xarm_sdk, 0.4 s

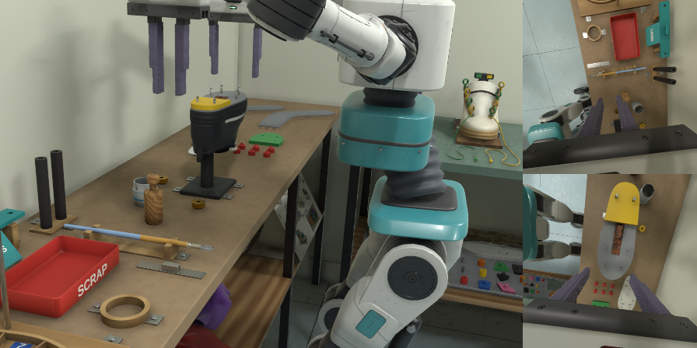R 424 -87 260, 0 0 -100, 100 1 0, 94. L 396 363 296, 0 0 -100, 100 0 0, 30. Base. Camera -19 1282 485, 24 -91 -32, -96 -27 4
right.set_servo_cartesian([424.2, -87.3, 260.5, -179.7, 0.2, 90.4])
right.set_gripper_position(623)
left.set_servo_cartesian([396.3, 362.6, 296.4, -180.0, 0.1, 89.7])
left.set_gripper_position(199)
base.move(0.0, 0.0, 0.0)

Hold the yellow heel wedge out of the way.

right.set_servo_cartesian([429.4, 30.5, 256.0, -180.1, 0.2, 90.4])
left.set_servo_cartesian([396.2, 362.8, 296.2, -180.0, 0.2, 89.7])
